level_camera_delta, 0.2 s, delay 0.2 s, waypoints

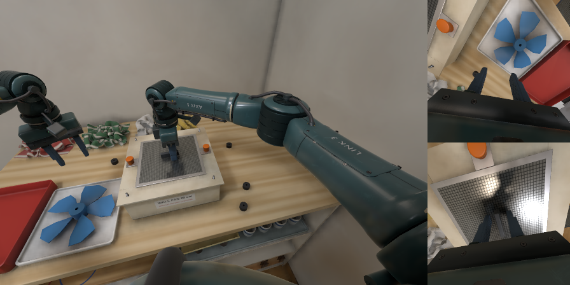R -136 400 418, 0 100 0, 24 0 -97, 34. L -411 353 352, -1 100 0, -77 0 -64, 50. Base. Camera 532, 0 65 76, 100 0 0

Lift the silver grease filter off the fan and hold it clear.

R500499500500502500468 L500500500500500500500 B500500500
